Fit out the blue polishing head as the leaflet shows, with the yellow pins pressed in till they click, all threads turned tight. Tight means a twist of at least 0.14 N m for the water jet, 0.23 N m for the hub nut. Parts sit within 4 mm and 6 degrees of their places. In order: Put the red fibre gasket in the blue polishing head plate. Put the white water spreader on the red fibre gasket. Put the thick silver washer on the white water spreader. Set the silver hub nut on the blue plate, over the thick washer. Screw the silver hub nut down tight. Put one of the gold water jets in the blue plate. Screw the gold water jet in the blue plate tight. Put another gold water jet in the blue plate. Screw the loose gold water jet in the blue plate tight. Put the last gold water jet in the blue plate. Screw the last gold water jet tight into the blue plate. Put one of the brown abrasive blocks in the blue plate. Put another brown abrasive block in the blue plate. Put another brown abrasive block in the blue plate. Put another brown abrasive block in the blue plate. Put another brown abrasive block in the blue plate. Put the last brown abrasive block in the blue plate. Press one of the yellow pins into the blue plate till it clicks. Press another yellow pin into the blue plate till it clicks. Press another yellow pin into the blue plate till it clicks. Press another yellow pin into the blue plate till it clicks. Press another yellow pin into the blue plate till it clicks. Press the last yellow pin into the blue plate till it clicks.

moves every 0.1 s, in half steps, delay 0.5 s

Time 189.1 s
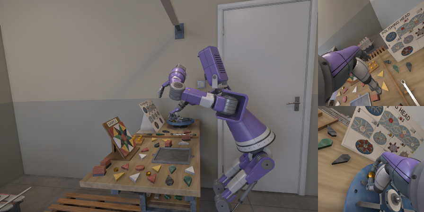C508 R529598681500600501409500541010t515528607i519563609m506544563r490542556e622544698 L514530613500600500598500479096t515512623i521394624m504394625r487393622e526517542

R500504503500516500500
R499504504500514500500
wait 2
Rt506511495m500501500r500501500
hold
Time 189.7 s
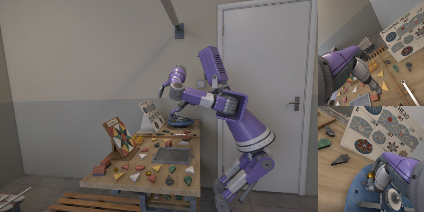C508 R529597681500600500411500545010t514528607i519563609m506544563r490542556e621544698 L514530613500600500598500479096t515512623i521394624m504394625r487393622e526517542

hold
R499500502500500500500
hold
hold
hold
